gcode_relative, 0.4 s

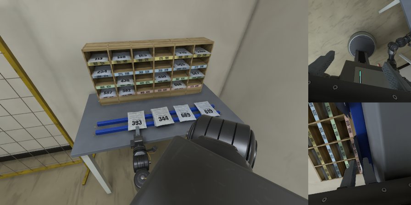R 453 -427 791, 69 -72 0, 0 0 -100, 17. L 300 119 1289, 0 0 -100, 0 -100 0, 110. Base. Head -57 39. Camera 97 -72 1402, 43 -65 -63, -83 -55 0

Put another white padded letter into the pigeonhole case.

T1 G91 G1 X0.3 Y-0.4 Z-0.2 A0.0 B0.0 C0.0 S0.3
